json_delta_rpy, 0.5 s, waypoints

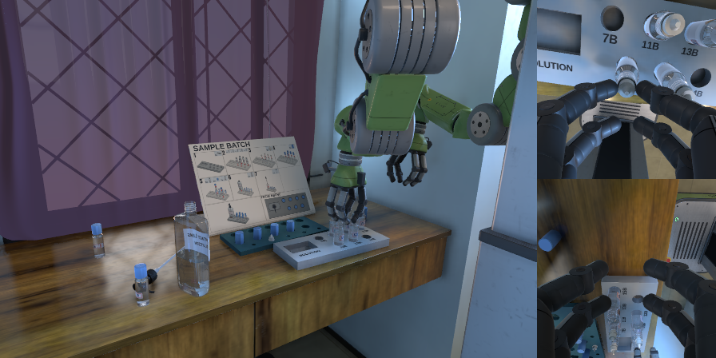R 418 -260 921, -2 20 -98, -100 -5 1, 30, tips 18 -23 146, 18 23 146, -18 23 147, -18 -23 147. L 365 13 861, 2 1 -100, 13 -99 0, 15, tips 18 15 147, 18 -16 147, -18 -12 146, -18 14 146. Base. Camera -347 646 1206, 85 -47 -25, -48 -88 1

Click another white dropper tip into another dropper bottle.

{"right": {"position": {"x": -0.2, "y": 0.0, "z": 0.1}, "grip": 0.23, "thumb": {"thumb_x": 0.0, "thumb_y": 0.2, "thumb_z": 0.0}, "index": {"index_x": 0.0, "index_y": -0.4, "index_z": 0.1}, "middle": {"middle_x": 0.0, "middle_y": -0.1, "middle_z": 0.1}, "ring": {"ring_x": 0.0, "ring_y": 0.4, "ring_z": -0.3}}, "left": {"position": {"x": 0.1, "y": -0.2, "z": 0.2}, "grip": 0.17, "thumb": {"thumb_x": 0.0, "thumb_y": 2.9, "thumb_z": -0.2}, "index": {"index_x": 0.0, "index_y": -2.5, "index_z": 0.0}, "middle": {"middle_x": 0.0, "middle_y": -5.2, "middle_z": 1.0}, "ring": {"ring_x": 0.0, "ring_y": 3.0, "ring_z": 0.5}}, "base": {"forward": 0.1, "left": -0.1, "turn_left": 0.0}}
